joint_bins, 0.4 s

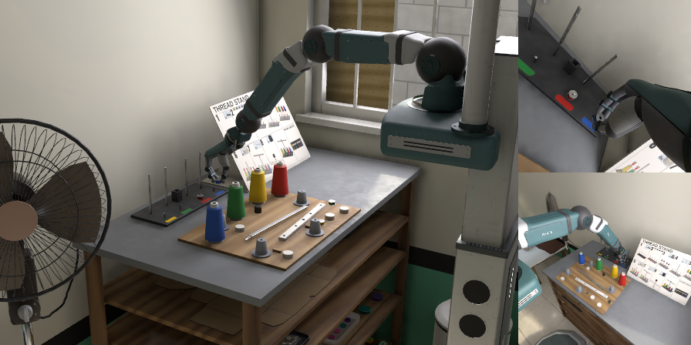R joints 12 83 58 0 -9, 755 -141 65, 1 -10 -99, 100 -8 2, 14, tips 15 30 124, 24 59 126, 7 59 125. Torso joints 819. Base. Camera -328 1674 846, 43 -84 -34, -89 -46 0

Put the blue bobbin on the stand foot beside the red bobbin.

129 148 90 146 128 0 128 126 128 128 128 128 128 129 128 128 128 128 128
